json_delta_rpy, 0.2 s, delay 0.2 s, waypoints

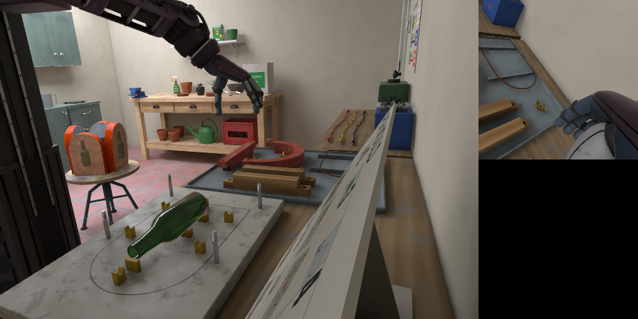R 549 -138 231, 2 10 -99, 100 7 3, 66, tips 12 0 105, 18 79 106, 3 79 106, -10 79 102, -23 79 90. Base. Camera 598 -806 321, -7 95 -29, 100 6 -6

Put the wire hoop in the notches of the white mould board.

{"arm": {"position": {"x": 64.9, "y": 87.9, "z": 65.7}, "rotation": {"roll": -4.9, "pitch": 0.8, "yaw": 6.6}, "index": {"index_x": 0.0, "index_y": 0.1, "index_z": 0.0}, "middle": {"middle_x": 0.1, "middle_y": 0.6, "middle_z": -0.1}, "ring": {"ring_x": 0.0, "ring_y": 0.2, "ring_z": 0.0}, "little": {"little_x": 0.2, "little_y": -0.4, "little_z": -0.2}}}
